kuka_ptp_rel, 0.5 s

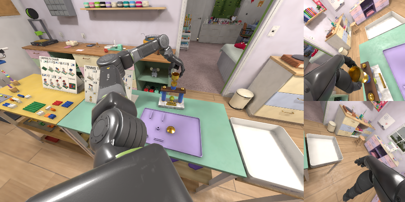R joints 97 50 -62 113 -107 100 -124, 457 -209 381, 0 0 -100, 100 0 0, 96, tips 15 -12 123, 21 106 124, 4 106 125, -13 107 122, -28 104 102. L joints 126 87 -116 74 110 -68 -35, 429 591 263, 0 0 -100, -94 33 0, 47, tips 16 -17 125, 24 -78 126, 6 -79 126, -10 -42 56, -22 -42 51. Torso joints 336. Base. Head 66 42. Camera 33 78 613, 29 67 -68, 91 -41 -1

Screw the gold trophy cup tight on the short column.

L: PTP_REL {A1 -14.39, A2 -20.35, A3 0.03, A4 -36.88, A5 22.86, A6 -28.98, A7 -54.88}
L: GRIP(32.4)
L: SET_thumb({thumb_x 0.0, thumb_y 2.7, thumb_z 1.1})
L: SET_index({index_x 0.0, index_y 0.0, index_z 0.1})
L: SET_middle({middle_x -0.5, middle_y -1.0, middle_z 0.2})
L: SET_ring({ring_x 0.4, ring_y -1.1, ring_z -0.3})
